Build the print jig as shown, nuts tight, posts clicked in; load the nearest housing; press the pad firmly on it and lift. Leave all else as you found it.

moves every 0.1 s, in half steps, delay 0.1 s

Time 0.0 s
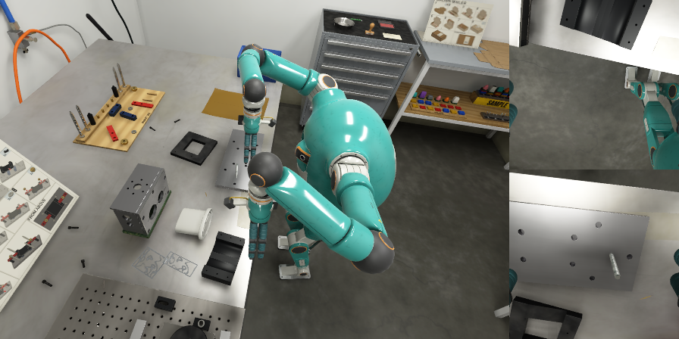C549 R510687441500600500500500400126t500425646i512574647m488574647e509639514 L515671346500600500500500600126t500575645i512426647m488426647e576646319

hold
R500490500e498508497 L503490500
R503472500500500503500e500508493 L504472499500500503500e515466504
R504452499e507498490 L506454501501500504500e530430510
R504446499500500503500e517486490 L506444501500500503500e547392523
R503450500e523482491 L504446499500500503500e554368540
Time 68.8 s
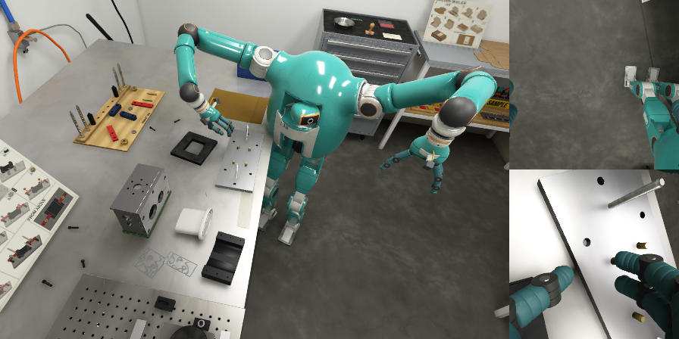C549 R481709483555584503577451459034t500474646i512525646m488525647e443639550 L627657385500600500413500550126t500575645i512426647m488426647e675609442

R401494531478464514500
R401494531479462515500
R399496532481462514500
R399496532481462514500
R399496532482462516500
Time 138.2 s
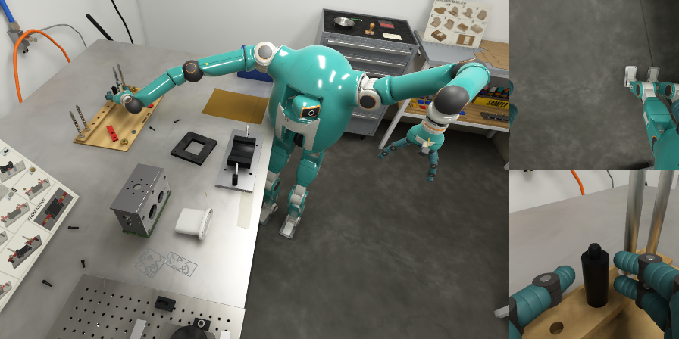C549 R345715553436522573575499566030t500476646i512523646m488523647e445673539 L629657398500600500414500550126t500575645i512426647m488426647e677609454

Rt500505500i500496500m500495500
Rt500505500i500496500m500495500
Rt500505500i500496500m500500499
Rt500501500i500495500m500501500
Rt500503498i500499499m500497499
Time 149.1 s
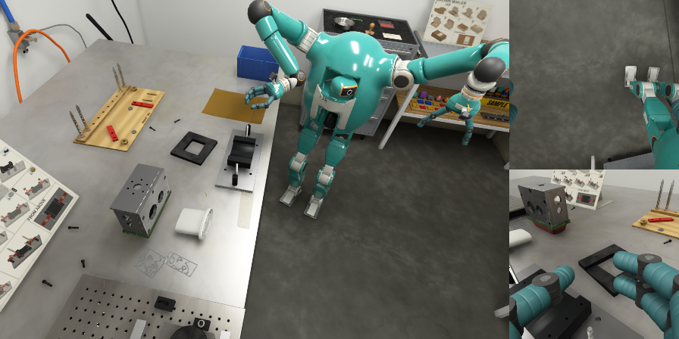C549 R510677494417526450448498585032t500475646i512523646m488524647e514613557 L678657440500600500414500550126t500575645i512426647m488426647e726609497

hold
hold
hold
B505500500
B512500500
B521500500
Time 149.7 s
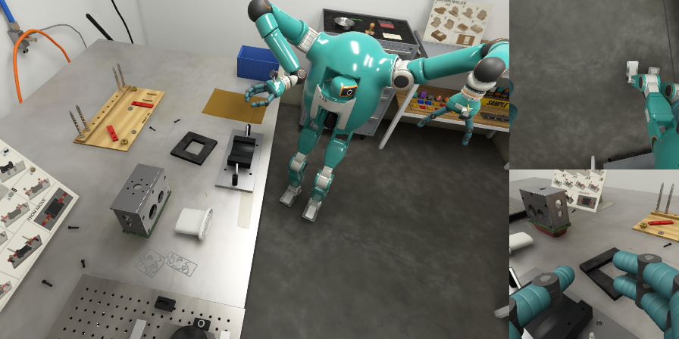C549 R510675494417525450448499586032t500475646i512523646m488524647e513612557 L677657440500600499414500550126t500575645i512426647m488426647e726609496

B530501500
B538501500
B545501501
B551501501
B556501501
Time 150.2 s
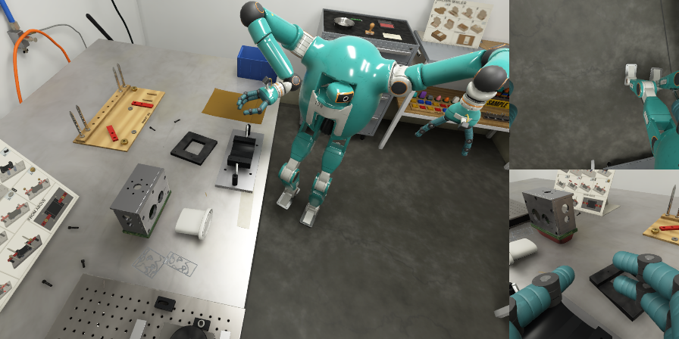C549 R502675478417525450448499585032t500475646i512523646m488524647e505612542 L669657425500600499414500550126t500575645i512426647m488426647e718609481

B561502500
B565502500
B568502501
B569501501
B569501500
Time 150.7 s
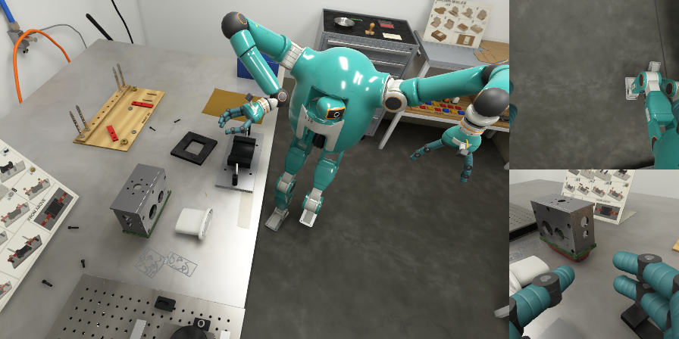C549 R486675448417525450448499585032t500475646i512523646m488524647e489612512 L653657395500600499413500550126t500575645i512426647m488426647e702609451

B569501500
B567502501
B564502501
B559502501
B554501500
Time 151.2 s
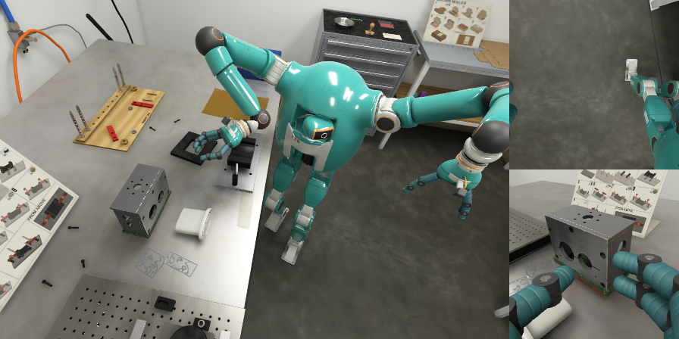C549 R468675414417526450448498585032t500475646i512523646m488524647e471612479 L636657361500600500413500550126t500575645i512426647m488426647e684609419

B548501500
B542501500
B535501501
B527500501
B518500500
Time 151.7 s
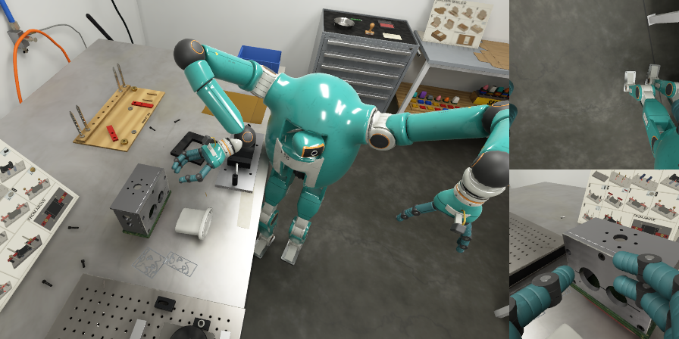C549 R456675392417526450448498585032t500475646i512523646m488524647e459612456 L624657339500600500413500550126t500575645i512426647m488426647e672609396

B509500500
hold
hold
hold
hold
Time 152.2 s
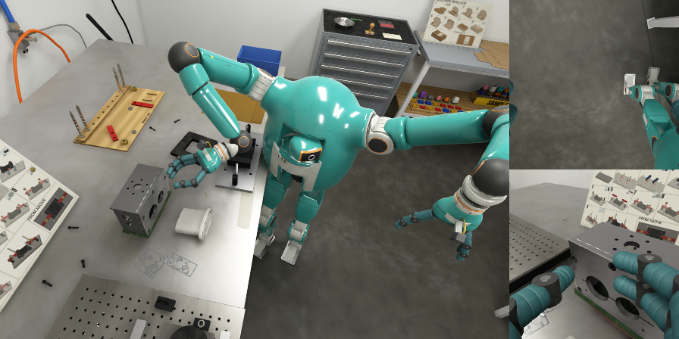C549 R454675388417525450448499585032t500475646i512523646m488524647e457612452 L622657336500600499413500550126t500575645i512426647m488426647e670609392

hold
hold
hold
Ri500501501
Rt500493502i500508503m500507502
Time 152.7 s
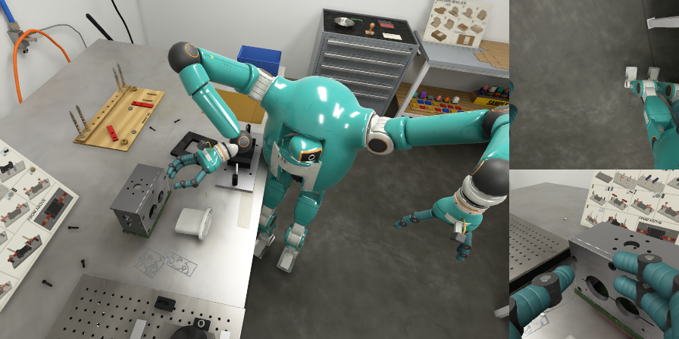C549 R454675388418525449447499585032t500475646i512523646m488524647e457612452 L622657335500600500413500550126t500575645i512426647m488426647e670609392

Rt500477504i500523504m500523504
Rt500463503i500539502m500535503
Rt500459498i500540498m500541498
Ri500529496m500530496
Rt500484495
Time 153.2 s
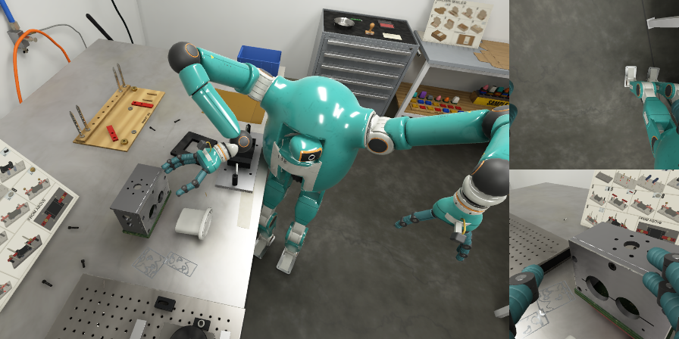C549 R454675388418525450447499585101t500440650i512559650m488557651e457612452 L622657335500600500413500550126t500575645i512426647m488426647e670609392

hold
hold
R489490508499502496500t500504500i500497500m500497500
R474480519496504488500t500513500i500489499m500488499
R451492538492508476500t500513500
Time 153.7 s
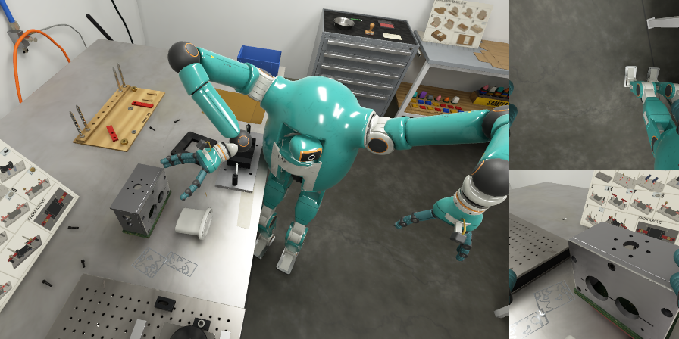C549 R453675388417526450448499585126t500426645i512573647m488573647e456612454 L622657335500600500413500550126t500575645i512426647m488426647e670609392

R429512555490512465500t500510500i500490499m500490499
R419522565489514461500t500507500i500489500m500489500e449528637
R420522566488514459500t500505500i500488500m500488500e464530643
R424522568489514458500t500505500i500488500m500488500
R428524571490516460500t500506500i500488498m500488497
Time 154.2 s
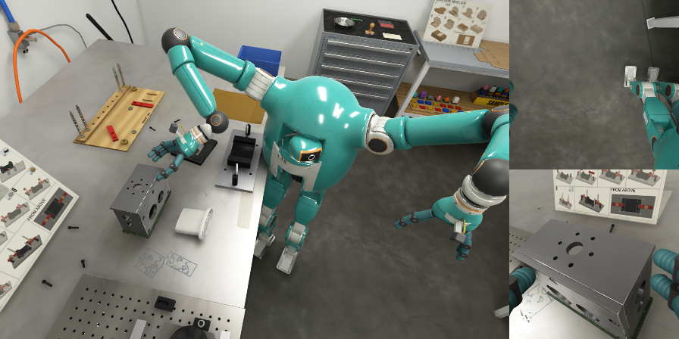C549 R435677403424546455461522589095t500442646i512554647m488554647e445616485 L621657335500600500413500550126t500575645i512426647m488426647e670609392

R431526575493518463500t500507500i500488493m500488492
R434526579494520465500t500508499i500487487m500487486
R436526579494522465500t500509498i500488486m500488487
R438528581494524465500t500509495i500489491m500489492
R439528579494524465500t500509491i500496496m500496497
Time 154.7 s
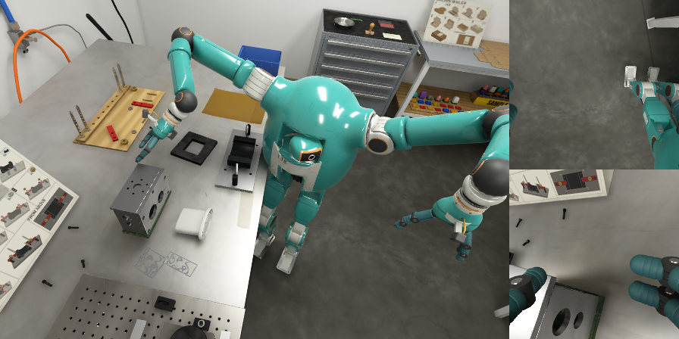C549 R417685424437568463488539591064t500453645i512534635m488533634e445630518 L622657335500600500413500550126t500575645i512426647m488426647e670609392

R436530579495524466500t500510488i500497499m500497499
R435530577498524467500t500512489i500497500m500498500
R434532576500526470500t500510493i500497500m500498500
R432532573500528470500t500505499i500498499m500498499
R431532571502530469500t500503502i500493497m500492497
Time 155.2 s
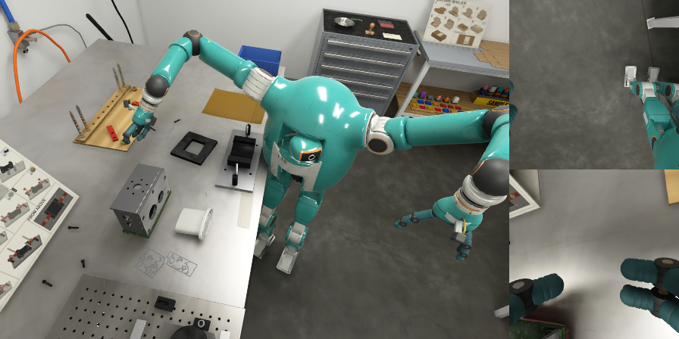C549 R400694446454585473523541589040t500470630i512527631m488527631e451638532 L622657335500600500413500550126t500575645i512426647m488426647e670609392

R431532571502530469500t500498499i500499500m500499500
R432534570503528470500t500504497i500499500m500499500
R431536571505530474500t500501498i500503501m500503501
R429536569508532474500
R431536568509532476500
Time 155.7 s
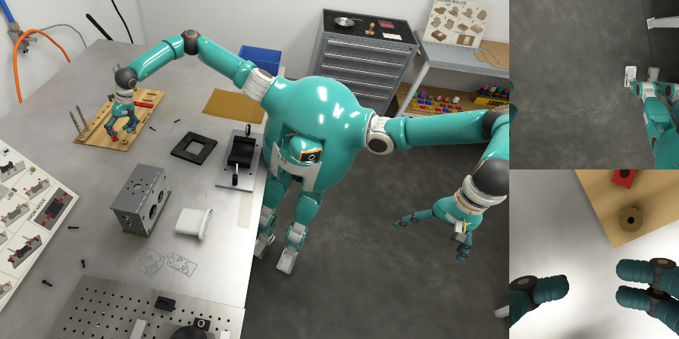C549 R381704467474595485556527578034t500473629i512524630m488524630e448636527 L622657335500600499413500550126t500575645i512426647m488426647e670609392

R433536567511530477500
R444530556509526481500e465514426
R456522545507520485500e473530436
R460524544505518486500e473546433 Le500500500
R465526533505516489500
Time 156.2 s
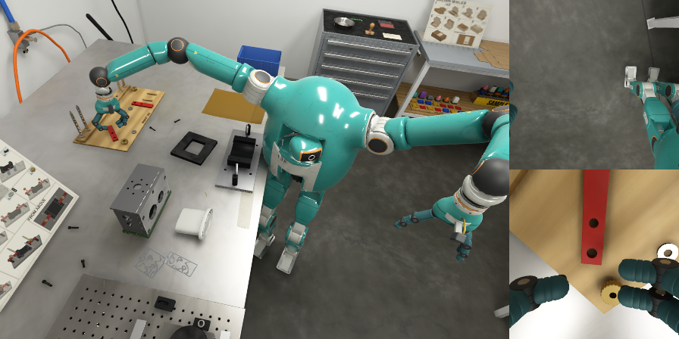C549 R366712484492600497578508562036t500473629i512526630m488525630e440637507 L621657335500600499413500550126t500575645i512426647m488426647e670609392

R475538526504512492500
R486544515504506495500
R492524506
hold
hold
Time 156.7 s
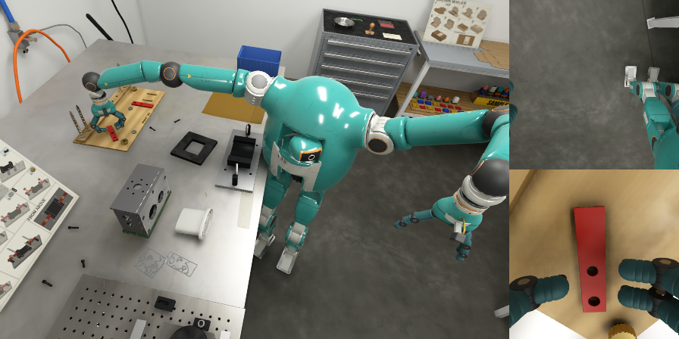C549 R360720490499600500583501555036t500473629i512526630m488525630e435652494 L621657335500600500413500550126t500575645i512426647m488426647e670609392

hold
hold
hold
R500500503
hold
R500500503
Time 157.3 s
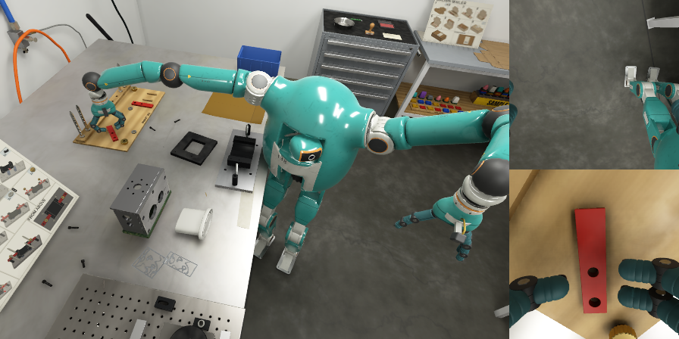C549 R360720490499600501583501555036t500473629i512526630m488525630e435652494 L622657335500600500413500550126t500575645i512426647m488426647e670609392

hold
hold
R500516497500502500500
R501530494
R501534494
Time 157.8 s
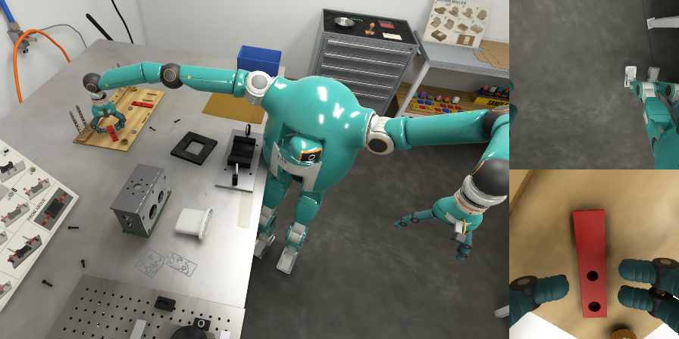C549 R360722490499600501584501554036t500473629i512526630m488525630e435653493 L622657335500600500413500550126t500575645i512426647m488426647e670609392

R500530497501500502500
R500518500
hold
Ri500501501m500501501
Rm500502501
Rt500505500i500497501m500497501
R498504501t500506500i500496501m500496501
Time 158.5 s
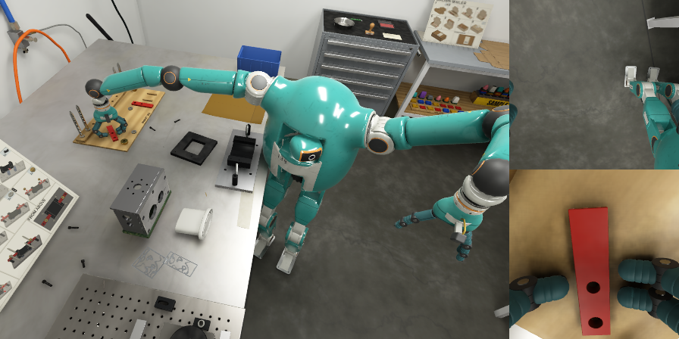C549 R360727489498600501584501554036t500473629i512525630m488525630e435655493 L622657335500600500413500550126t500575645i512426647m488426647e670609392

Ri500496501
Ri500496501m500496501
R499506498t500502501i500496501m500496501
Rt500497500i500495500m500496500
Ri500495500m500496500
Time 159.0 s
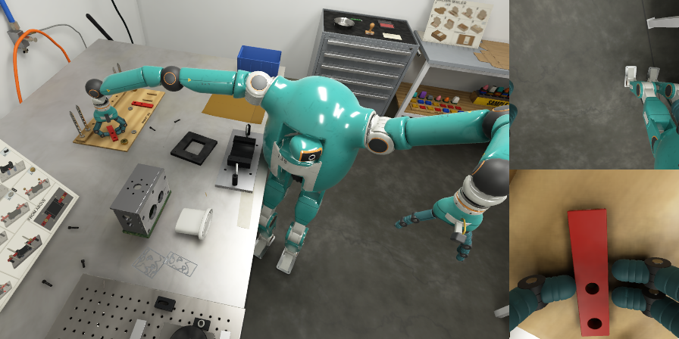C549 R360727490498600501584501554025t500478629i512520630m488520630e435656493 L622657335500600500413500550126t500575645i512426647m488426647e670609392

Ri500495500m500496500
Ri500496501m500496501
Ri500496501m500496501
Ri500501501m500496501
Rt500504500i500501500m500501500
Rt500506499i500499500m500500499
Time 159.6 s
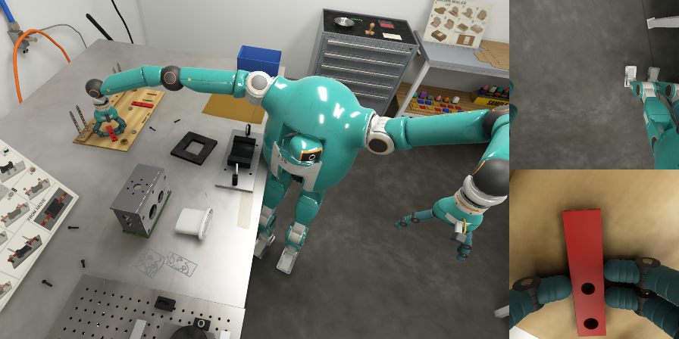C549 R360727490498600501584501554022t500475629i512514630m488514630e435655493 L622657335500600500413500550126t500575645i512426647m488426647e670609392

Rt500507498i500497499m500498499
Ri500496498
Rt500505498i500495498m500496499
Ri500495499
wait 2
R499494498
R499482498
R498462501
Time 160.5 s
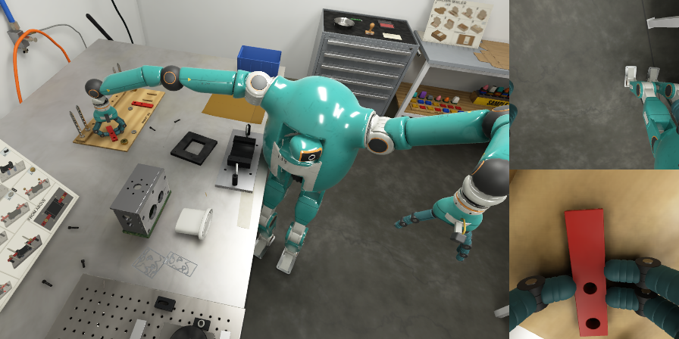C549 R360726489498600501584501554020t500478629i512515631m488515630e435655493 L622657335500600500413500550126t500575645i512426647m488426647e670609392

R501448502
R503440500
R500446500
R500468500
hold
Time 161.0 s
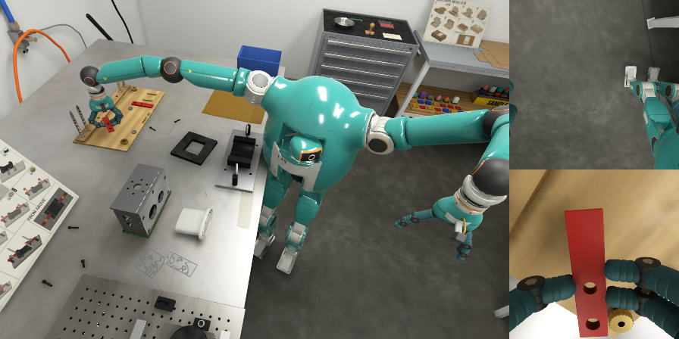C549 R360713490498600501584501554020t500478629i512515631m488515630e435648495 L622657335500600499413500550126t500575645i512426647m488426647e670609392

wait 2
R500498500
hold
B498502500
B491507500
R503498500 B482514499
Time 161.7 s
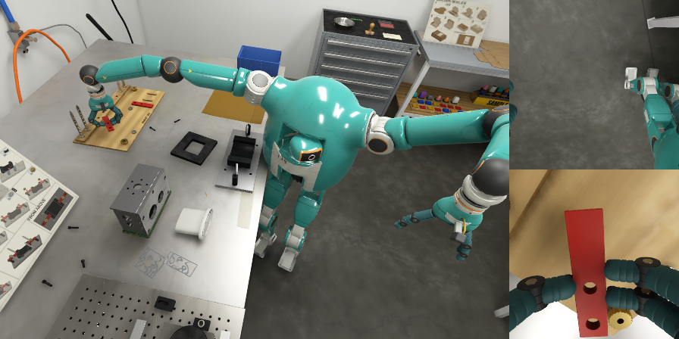C549 R361713490498600501584501554020t500478629i512515631m488515630e436647495 L622657335500600500413501550126t500575645i512426647m488426647e670609392

B474521499
B467527499
B462530499
B459532498
B459532498
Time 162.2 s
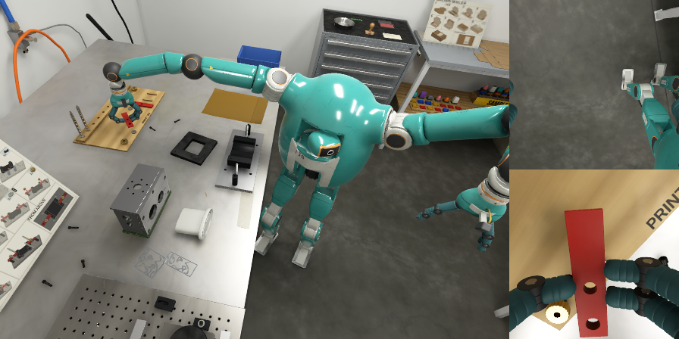C549 R381713499498600501584501554020t500478629i512515631m488515630e454647503 L642657343500600500413500550126t500575645i512426647m488426647e688609399

B461531499
B466528499
B472523499
B480516499
B489508500
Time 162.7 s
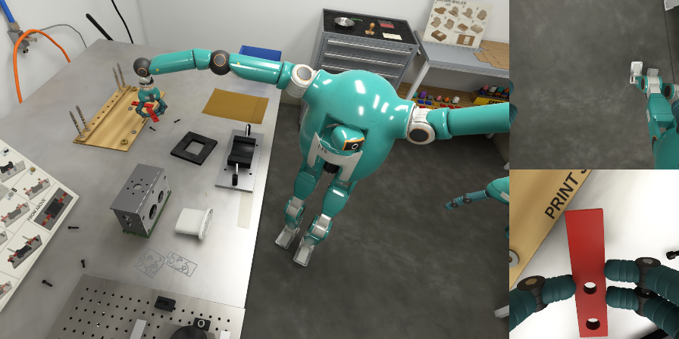C549 R404712509498600501585501553020t500478629i512515631m488515630e478647513 L664657352500600499414500550126t500575645i512426647m488426647e711609408

hold
hold
hold
hold
hold
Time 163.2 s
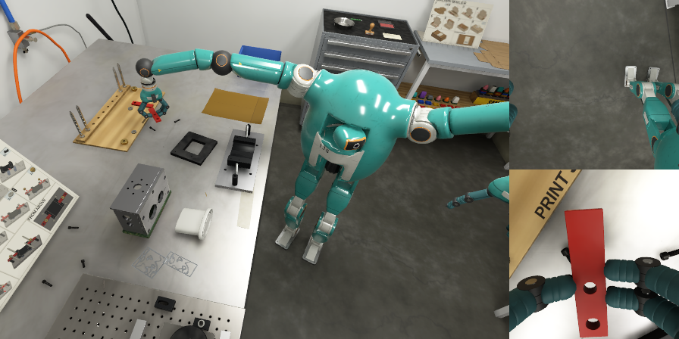C549 R405713509498600501584501553020t500478629i512515631m488515630e480647514 L665657353500600500414500550126t500575645i512426647m488426647e714609409

Ri500495497
hold
hold
hold
hold
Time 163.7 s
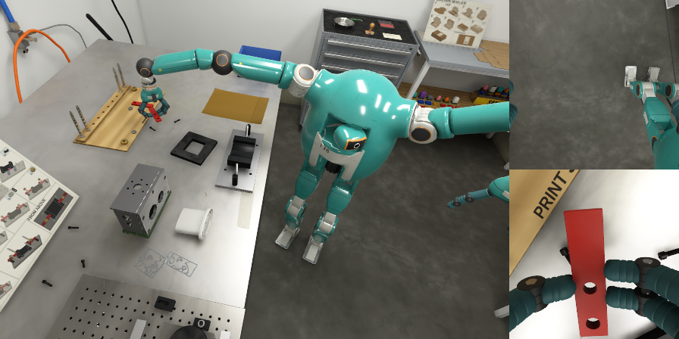C549 R405713509498600501585501553020t500478629i512515630m488515630e481647514 L665657353500600500414500550126t500575645i512426647m488426647e714609409

R518496487500504500500
R534492472500508500500
R553488461500512500500
R569488449500514500500
R576486442500516500500
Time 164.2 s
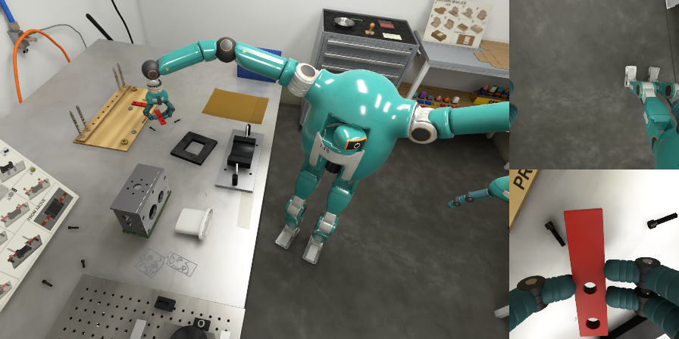C549 R414712502498600501588501547020t500478629i512515630m488515630e484638523 L665657353500600500414500550126t500575645i512426647m488426647e714609409

R581486438500518500500
R583486437502518499500
R583486437502518499500
R583486437499518498500
R583486437499518498500
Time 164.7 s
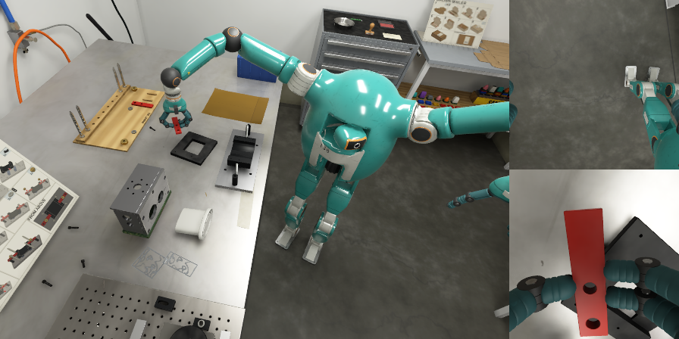C549 R436708485497600502595502533020t500478629i512515630m488515630e488633535 L665657353500600500414500550126t500575645i512426647m488426647e714609409

R581486438502518499500
R580486436502518499500
R580486436500518497500
R581486438499518498500
R583486437500518500500e496486471
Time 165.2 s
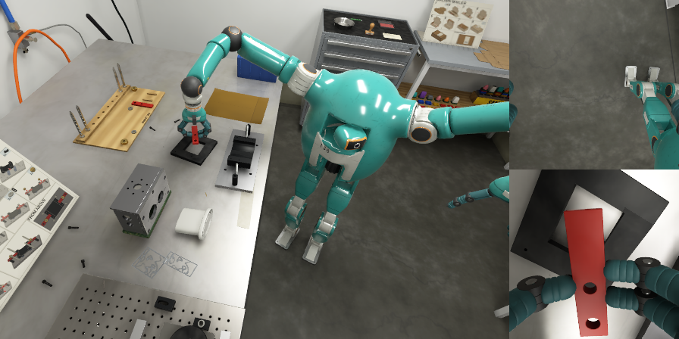C549 R458704467498600502599502516020t500478629i512515630m488515630e488632533 L665657353500600500414500550126t500575645i512426647m488426647e714609409

R583486437502518499500e495480459
R581484438500518497500
R581486438500518497500
R579486439500518500500
R581486438500518500500
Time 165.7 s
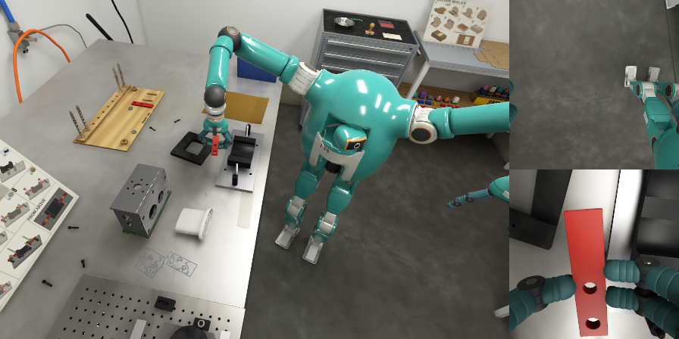C549 R480701450499600503600501499020t500478629i512515630m488515630e486627522 L665657353500600500414500550126t500575645i512426647m488426647e714609409

R581484438500518497500e502476432
R578486438500518497500e507472428
R560502453500514500500e506484441
R534524475500508500500
R513526491
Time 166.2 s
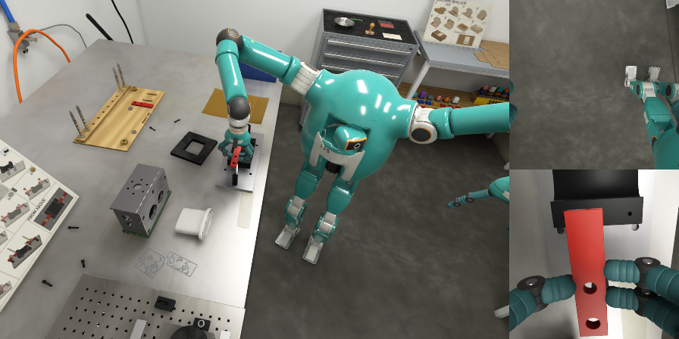C549 R499699435499600504599501484020t500478629i512515630m488515630e487622504 L665657353500600500414500550126t500575645i512426647m488426647e714609409

hold
R500502500
hold
hold
hold
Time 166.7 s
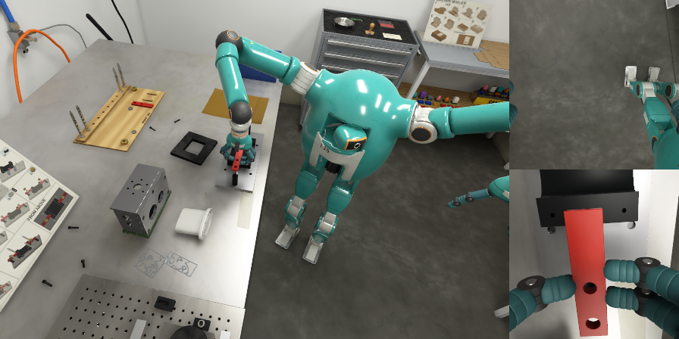C549 R500702434500600503599501484020t500478629i512515630m488515630e487623502 L665657353500600500414500550126t500575645i512426647m488426647e714609409

R500506500497500500500
R499512498496502501500
R499514498
R500516500498500501500
R500516500
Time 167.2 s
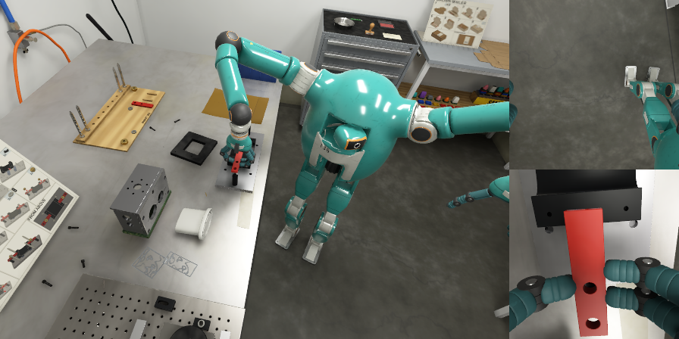C549 R500705434500600501599501483020t500478629i512515630m488515630e486624502 L665657353500600500414500550126t500575645i512426647m488426647e714609409

R500514500
R500514500
R500516500
R500516500
R502514499
